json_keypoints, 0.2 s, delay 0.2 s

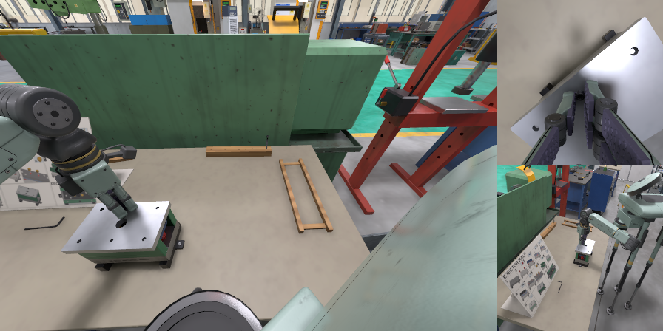R 592 71 154, 1 0 -100, -96 -28 0, 9. Base. Camera 224 -48 503, 61 -42 -67, -57 -82 0
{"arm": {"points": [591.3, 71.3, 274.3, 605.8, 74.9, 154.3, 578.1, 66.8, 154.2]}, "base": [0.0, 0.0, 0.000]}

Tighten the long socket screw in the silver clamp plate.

{"arm": {"points": [597.3, 71.1, 274.2, 608.0, 62.1, 154.3, 586.7, 78.4, 154.1]}}
